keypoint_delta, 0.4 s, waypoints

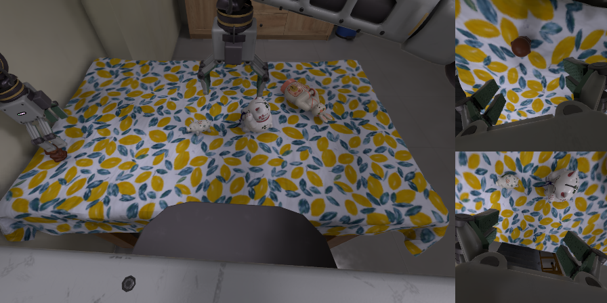R 14 326 410, 0 100 0, 100 0 -6, 112. L -500 481 402, 9 100 2, -39 2 92, 112. Camera 575, 0 82 57, 100 0 0

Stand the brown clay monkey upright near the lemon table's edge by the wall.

R500500500 L463493477454499482506504512
